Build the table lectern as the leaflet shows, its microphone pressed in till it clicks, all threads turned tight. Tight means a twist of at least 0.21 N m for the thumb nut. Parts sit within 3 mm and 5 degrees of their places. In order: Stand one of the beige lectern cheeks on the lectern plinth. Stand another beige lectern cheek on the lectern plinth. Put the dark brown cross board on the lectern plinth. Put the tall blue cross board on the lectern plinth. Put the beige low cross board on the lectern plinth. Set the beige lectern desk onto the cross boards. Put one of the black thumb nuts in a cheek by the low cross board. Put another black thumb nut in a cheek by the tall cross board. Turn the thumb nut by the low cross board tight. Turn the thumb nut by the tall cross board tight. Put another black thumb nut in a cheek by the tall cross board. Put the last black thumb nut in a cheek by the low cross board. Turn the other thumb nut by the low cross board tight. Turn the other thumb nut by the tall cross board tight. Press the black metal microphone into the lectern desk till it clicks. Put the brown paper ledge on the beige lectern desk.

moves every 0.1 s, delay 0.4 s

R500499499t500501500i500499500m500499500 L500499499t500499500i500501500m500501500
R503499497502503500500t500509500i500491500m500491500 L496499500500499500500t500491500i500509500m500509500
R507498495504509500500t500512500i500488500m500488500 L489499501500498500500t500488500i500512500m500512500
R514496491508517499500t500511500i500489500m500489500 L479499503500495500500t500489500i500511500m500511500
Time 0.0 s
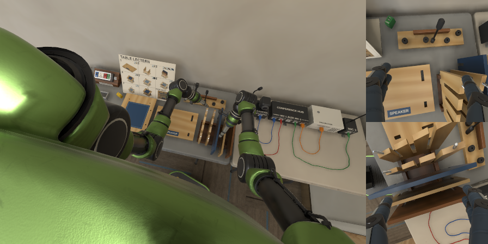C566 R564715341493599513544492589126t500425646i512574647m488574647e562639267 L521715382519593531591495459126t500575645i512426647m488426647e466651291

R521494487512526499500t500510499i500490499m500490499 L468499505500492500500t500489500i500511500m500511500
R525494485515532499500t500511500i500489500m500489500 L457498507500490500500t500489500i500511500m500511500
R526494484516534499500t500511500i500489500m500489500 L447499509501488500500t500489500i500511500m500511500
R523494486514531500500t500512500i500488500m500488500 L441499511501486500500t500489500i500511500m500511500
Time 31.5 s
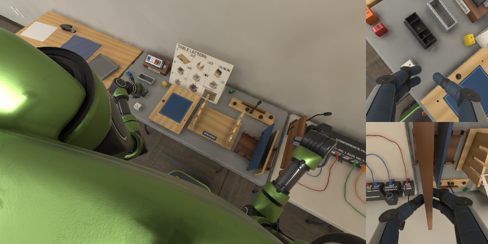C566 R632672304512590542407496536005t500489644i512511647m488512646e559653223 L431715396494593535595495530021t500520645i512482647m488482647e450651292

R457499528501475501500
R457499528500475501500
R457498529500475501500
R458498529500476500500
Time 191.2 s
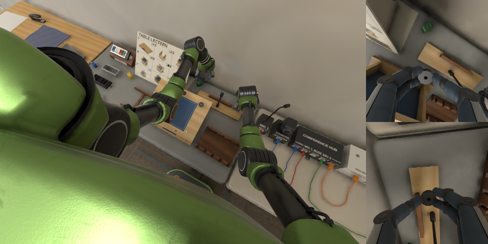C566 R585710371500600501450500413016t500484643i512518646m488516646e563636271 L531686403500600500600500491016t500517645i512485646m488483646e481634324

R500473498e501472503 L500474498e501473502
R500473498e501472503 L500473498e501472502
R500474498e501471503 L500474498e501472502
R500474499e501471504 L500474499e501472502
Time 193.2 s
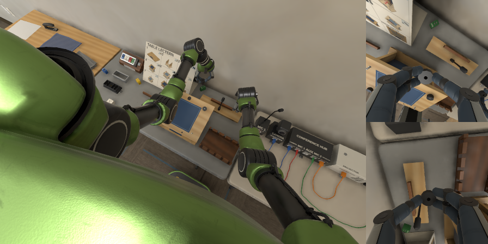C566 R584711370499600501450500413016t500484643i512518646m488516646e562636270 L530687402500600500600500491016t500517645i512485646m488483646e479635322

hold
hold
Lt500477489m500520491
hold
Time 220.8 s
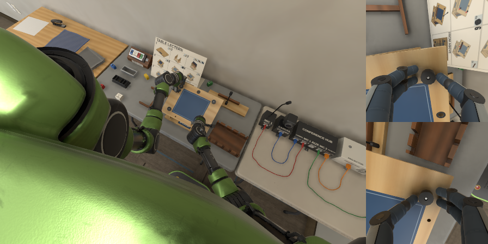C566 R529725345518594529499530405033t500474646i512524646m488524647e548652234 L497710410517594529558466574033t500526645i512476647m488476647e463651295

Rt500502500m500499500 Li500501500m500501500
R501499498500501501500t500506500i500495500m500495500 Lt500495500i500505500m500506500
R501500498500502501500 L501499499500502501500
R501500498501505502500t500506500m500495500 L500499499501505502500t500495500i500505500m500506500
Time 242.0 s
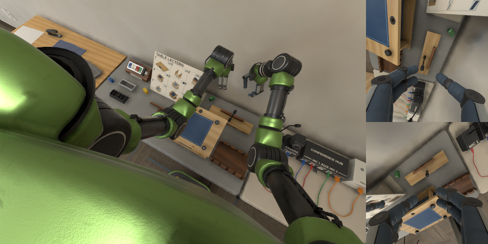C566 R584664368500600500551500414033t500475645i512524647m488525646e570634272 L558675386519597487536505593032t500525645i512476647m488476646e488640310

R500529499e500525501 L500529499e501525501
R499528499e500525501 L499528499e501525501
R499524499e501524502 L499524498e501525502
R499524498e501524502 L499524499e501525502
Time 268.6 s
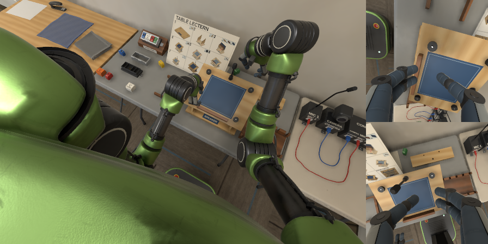C566 R573618356527593523573495432029t500476645i512523647m488522646e564633276 L516655356529595515531476592034t500526646i512475647m488475647e458654270

R507500493
R502499497500501500500
hold
hold
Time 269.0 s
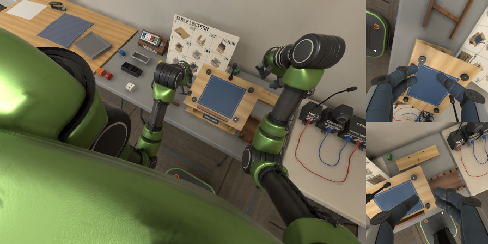C566 R584618346530593519564494424029t500477645i512523647m488523646e567635272 L506648364527595518520476595034t500526645i512475647m488475647e460654275

hold
R500500499
hold
hold
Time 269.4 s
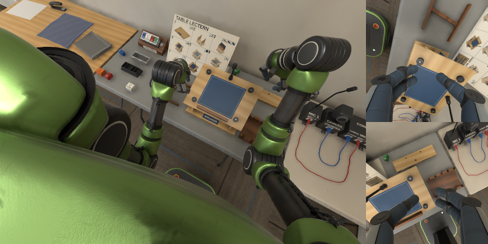C566 R585618345530594518563494423029t500476645i512523647m488522646e567635272 L505648364526595518518476595034t500526645i512475647m488475647e460654275

hold
hold
hold
hold
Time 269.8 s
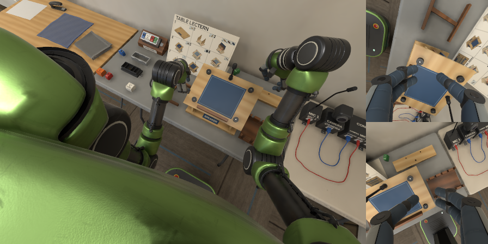C566 R585618345531593518563494423029t500476645i512523647m488522646e567635272 L505648364526595519518476595034t500526645i512475647m488475647e460654275

hold
hold
hold
hold
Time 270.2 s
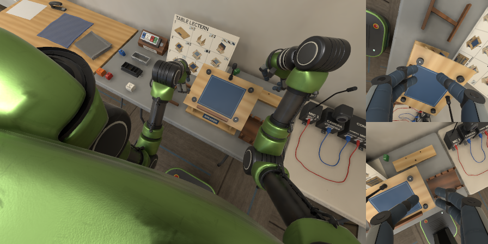C566 R585618345531593518563494423029t500476645i512523647m488522646e567635272 L505648364526595519518476595034t500526645i512475647m488475647e460654275

done
